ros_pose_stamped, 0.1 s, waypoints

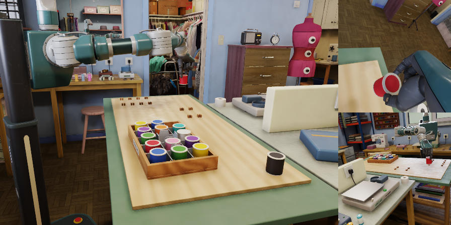R 731 -80 155, 0 0 -100, 94 34 0, 25, tips 15 19 124, 15 74 125, 7 44 64, -10 41 57, -22 41 52. Base. Camera -282 -1132 369, 63 73 -29, 76 -65 1
pose: {position: {x: 0.7311, y: -0.0804, z: 0.1546}, orientation: {x: 0.576, y: 0.818, z: 0.000, w: 0.000}}
gripper: {position: 0.0246}
thumb: {thumb_x: 0.0151, thumb_y: 0.0190, thumb_z: 0.1244}
index: {index_x: 0.0148, index_y: 0.0736, index_z: 0.1253}
middle: {middle_x: 0.0066, middle_y: 0.0436, middle_z: 0.0644}
ring: {ring_x: -0.0098, ring_y: 0.0409, ring_z: 0.0573}
little: {little_x: -0.0216, little_y: 0.0406, little_z: 0.0522}
base: {forward: 0.0000, left: 0.0000, turn_left: 0.000}

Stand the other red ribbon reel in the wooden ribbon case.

pose: {position: {x: 0.6702, y: -0.1366, z: 0.1554}, orientation: {x: 0.579, y: 0.815, z: -0.002, w: -0.003}}
gripper: {position: 0.0095}
thumb: {thumb_x: 0.0170, thumb_y: 0.0370, thumb_z: 0.1204}
index: {index_x: 0.0176, index_y: 0.0556, index_z: 0.1214}
middle: {middle_x: 0.0066, middle_y: 0.0446, middle_z: 0.0624}
ring: {ring_x: -0.0099, ring_y: 0.0411, ring_z: 0.0569}
little: {little_x: -0.0213, little_y: 0.0409, little_z: 0.0514}
base: {forward: -0.0001, left: 0.0000, turn_left: -0.001}
